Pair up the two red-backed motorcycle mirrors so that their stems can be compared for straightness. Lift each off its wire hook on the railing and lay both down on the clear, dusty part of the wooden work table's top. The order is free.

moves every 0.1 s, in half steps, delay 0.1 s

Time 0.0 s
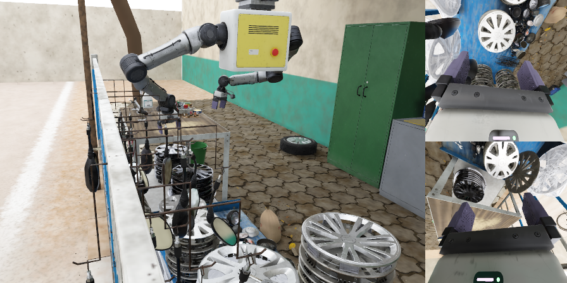C518 R508612781483599499449490414094e595551770 L439628689505598517588487546094e409536620

hold
L499492502
L496478505
L492452512497500501500
L488424519496500501500
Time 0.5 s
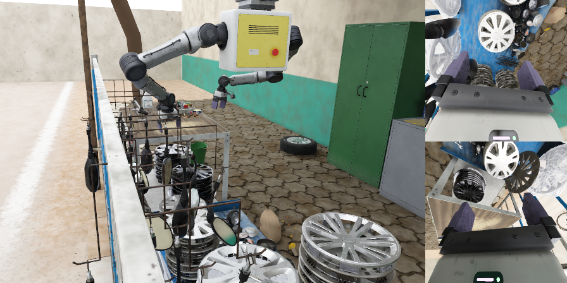C518 R508612781483599499449490414094e595551770 L438623690505598517588488546094e407533621

L484404524496502501500
L484398524496502501500
L484396524496502501500
L483394526496500501500
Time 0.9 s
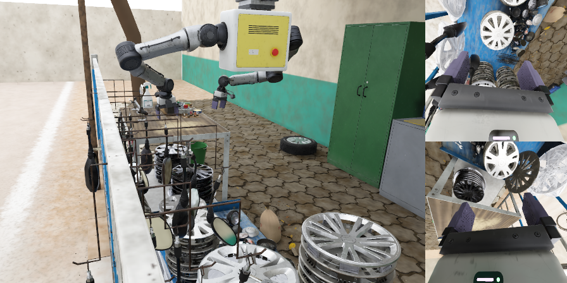C518 R508612781483599499449490414094e595551770 L435603695504599514588490546094e402519623

L482392526495500503500
L480390525495500503500
L478390524495502503500
L476390522495500503500
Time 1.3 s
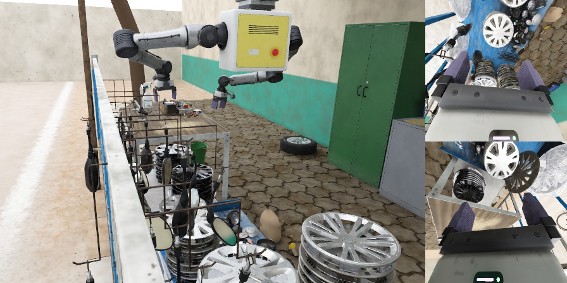C518 R508612781483599499449490414094e595551770 L431580700502599510589493546094e400507624

L478390518497500503500
L477390514497500503500
L482406511499500504500
L487432507
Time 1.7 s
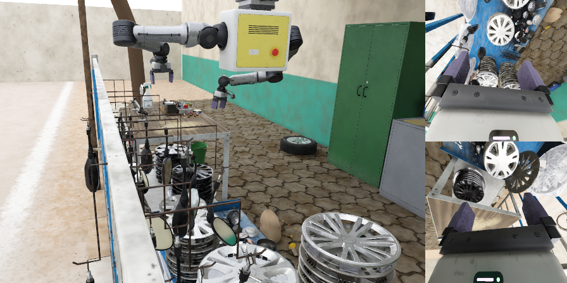C518 R508612781483599499449490414094e595551770 L427558703500600508589497546094e400497624

L494462505499500502500
L496486501
hold
hold
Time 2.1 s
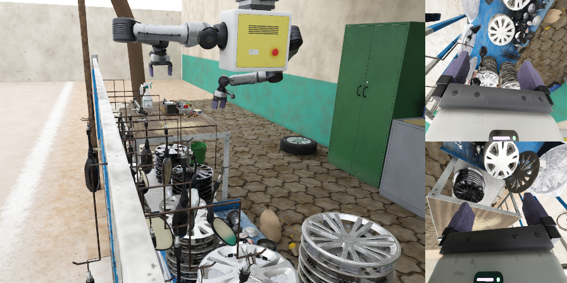C518 R508612781483599499449490414094e595551770 L426553703499600508589497546094e400495623

hold
R501502498
R502506492495504503500
R506512481485510508500
R512520468476516511500e528516490
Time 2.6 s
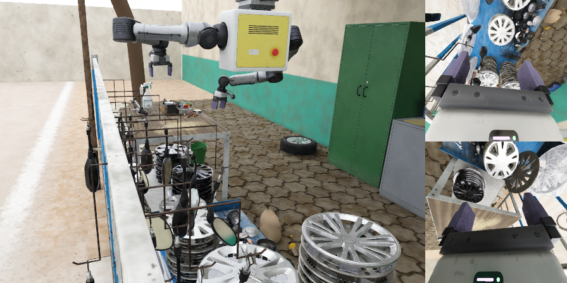C518 R508613780482598497448487416094e597552769 L426553703499600508589497546094e400495623

R516524455467524517500e540520487
R519528445460532521500e550526480
R523526440451540522500e561530471
R525522439444548524500e568532465
